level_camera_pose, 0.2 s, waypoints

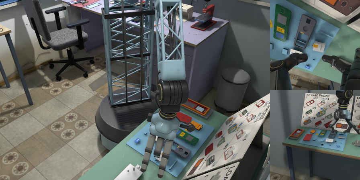R 98 740 609, -7 100 6, -32 3 -95, 41, tips 0 -33 158, 30 125 157, 0 31 160, -30 125 157. Camera 798, 0 61 79, 100 0 0
R524685402493600506468503405041t500500500i500500500m500500500r500500500

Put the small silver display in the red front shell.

R523690399482597516452505412044t500498500m500501500r500499500
